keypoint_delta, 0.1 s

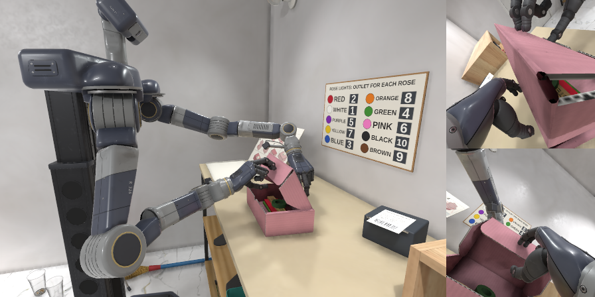R 146 260 730, 90 36 26, 34 -93 11, 51, tips 15 17 124, 23 81 124, 4 85 124, -10 41 65, -22 39 59. L 273 336 792, 9 100 -2, -7 3 100, 79, tips 15 0 124, 25 -94 125, 7 -94 125, -10 -40 66, -22 -39 60. Base. Camera 414, 0 21 98, 100 2 0

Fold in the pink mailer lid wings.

R508492501483517493491541493t500500500i501495501m500486500r500500500l501500501 L499501499500499504499499495t500500500i501499500m500500500r500500499l500500500 B500500500
